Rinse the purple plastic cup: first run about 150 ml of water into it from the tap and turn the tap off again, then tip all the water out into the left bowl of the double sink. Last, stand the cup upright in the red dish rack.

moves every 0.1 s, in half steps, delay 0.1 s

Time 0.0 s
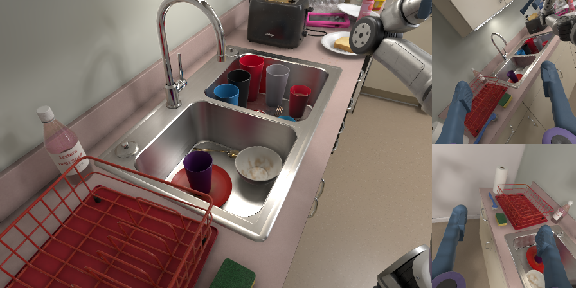C544 R582540348424529441440503580100e598581430 L581540234466510593590530530100e635605165

hold
R492502501500502497500
R476504505498504493500
R455506511495508489500e482510497
R430510518493514482500e509516504
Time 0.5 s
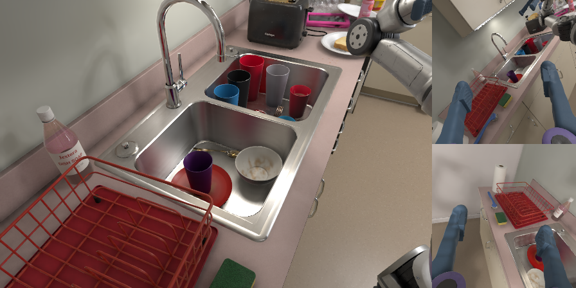C544 R578540348424531443441506581100e596581430 L581540234466510593590530530100e635605165

R409518523490518476500e529516508
R393526528490522473500
R385538532491524471500
R386550534494526471500
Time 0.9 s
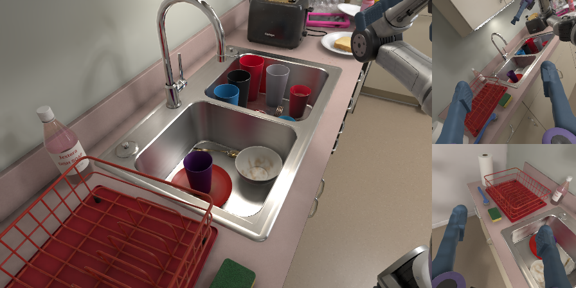C544 R557545354424542451456522587100e600584431 L581540234466510593590530530100e635605165

R393562531496526472500
R398572532500526473500
R406582533503526475500
R414590534505524476500
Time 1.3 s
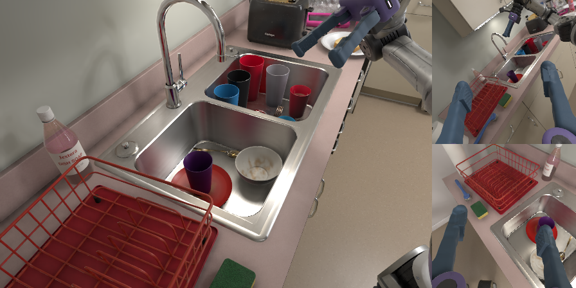C544 R534559360427558464478530593100e603582431 L581540234466510593590530530100e635605165

R424596533508524476500
R431604534510522475500
R440610535512520477500e479492495
R448612537515520476500
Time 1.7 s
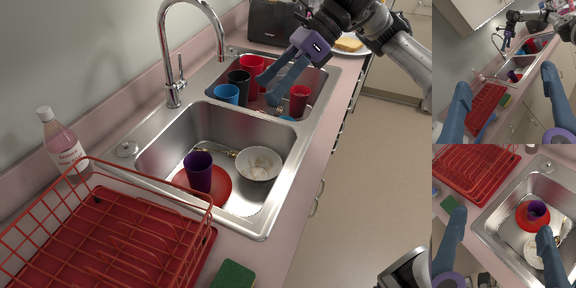C544 R517581367435573480500526596100e602578431 L581540234466510593590530530100e635605165

R457614535516520477500
R466620537518518479500
R469620539520516480500
R467618538519514481500
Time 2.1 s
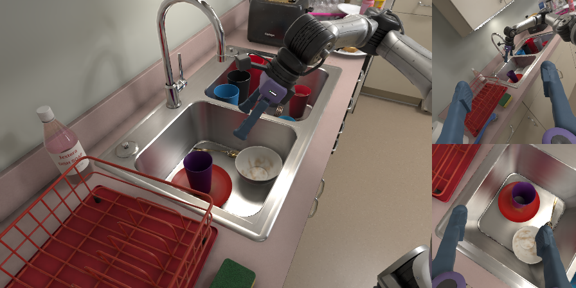C544 R508607375446584498517513598100e596577430 L581540234466510593590530530100e635605165

R457612538515510486500
R445602539511506491500
R437588536508504493500
R436570530
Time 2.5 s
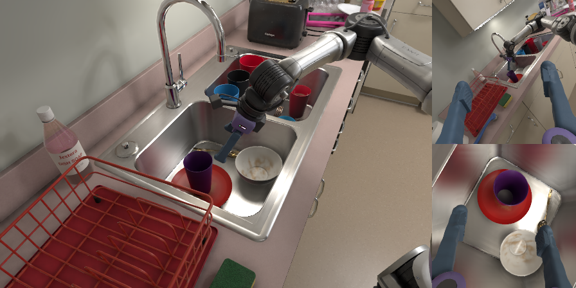C544 R497631384456589510524501597100e587579427 L581540234466510593590530530100e635605165

R446550523
R464532516
R481514509
R493504502
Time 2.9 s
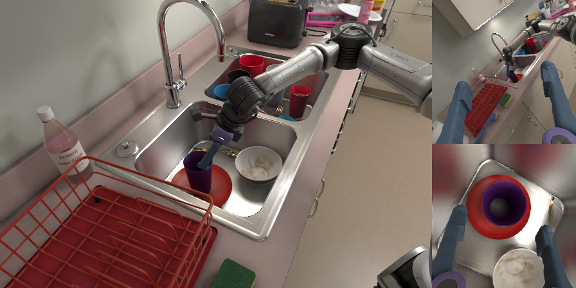C544 R487641388457589511524500597100e580583424 L581540234466510593590530530100e635605165

hold
hold
R494508501
R488520503
R480536503
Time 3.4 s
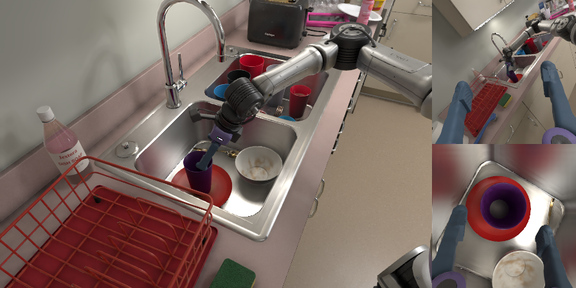C544 R486642389456589511524500597100e579583423 L581540234466510593590530530100e635605165

R476546505
R474552506
R474550506
R479538505
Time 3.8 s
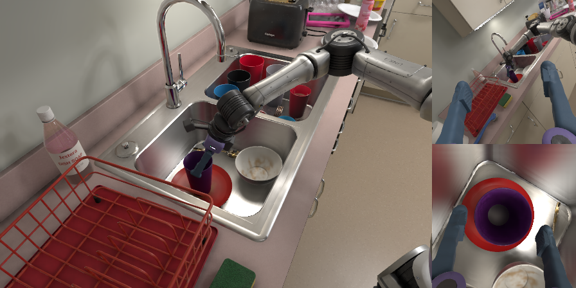C544 R481651390456589511524500597100e575587421 L581540234466510593590530530100e635605165

R486524505
R493512502
hold
hold
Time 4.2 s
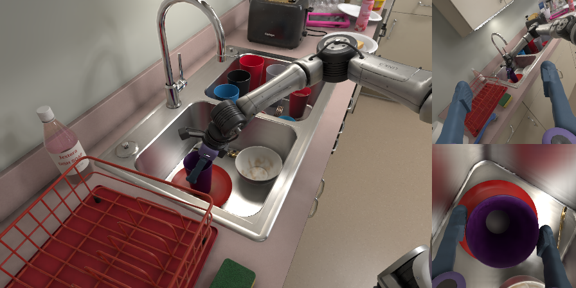C544 R478657390456589511524500597100e572589419 L581540234466510593590530530100e635605165

hold
R500500500500500500472
hold
hold
hold
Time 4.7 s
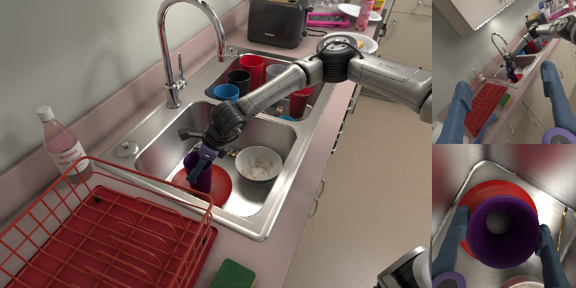C544 R478658390456589511524500597092e572589419 L581540234466510593590530530100e635605165

hold
hold
R499494502
R497486508
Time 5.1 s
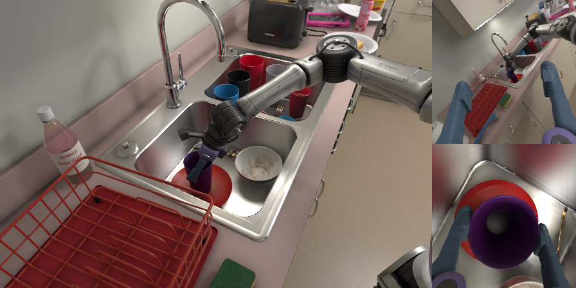C544 R478658390456589511524500597088e572589419 L581540234466510593590530530100e635605165

R494484515
R491488523
R489496529
R488502531
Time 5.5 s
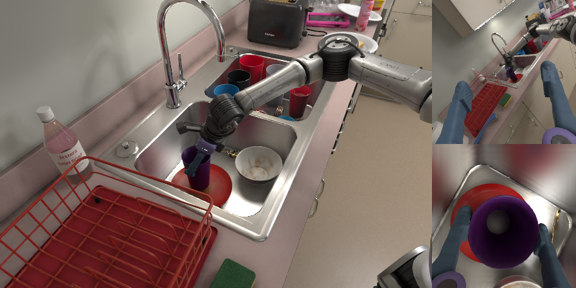C544 R476655394456589511524500597088e572589419 L581540234466510593590530530100e635605165

R491510523
R494516515
R497514508
hold
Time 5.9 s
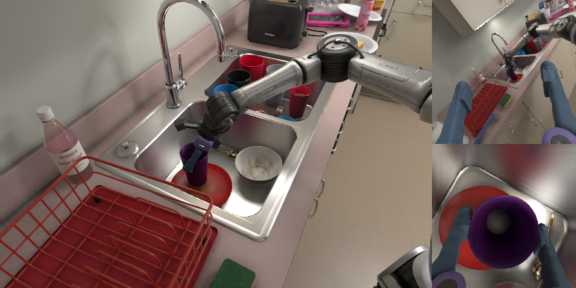C544 R475657399456589511524500597088e572589419 L581540234466510593590530530100e635605165

hold
hold
R500500500500500500512
hold
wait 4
